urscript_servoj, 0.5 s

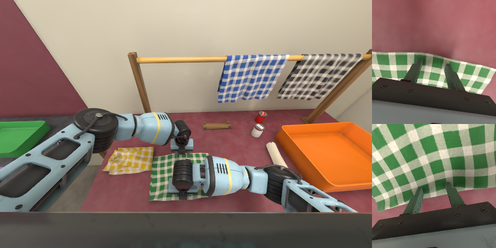R joints 58 13 -86 105 48 -93 88, 291 13 814, 0 2 -100, 2 -100 -2, 51. L joints 92 4 -119 66 -87 59 -116, 486 20 814, 0 -1 -100, 0 -100 1, 52. Torso joints 502. Base. Head 0 45. Camera 115 0 1430, 71 0 -70, 0 -100 0
servoj([1.0165, 0.2258, -1.4990, 1.8279, 0.8314, -1.6273, 1.5294]) # right
rq_move(136) # right
servoj([1.6058, 0.0655, -2.0709, 1.1589, -1.5118, 1.0365, -2.0203]) # left
rq_move(135) # left
set_torso([0.502])
set_base([0.000, 0.000, 0.0000])
set_head([0.0014, 0.7816])

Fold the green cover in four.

servoj([1.0166, 0.2241, -1.5005, 1.8218, 0.8292, -1.6261, 1.5270]) # right
rq_move(153) # right
servoj([1.6050, 0.0658, -2.0727, 1.1616, -1.5151, 1.0334, -2.0161]) # left
rq_move(153) # left
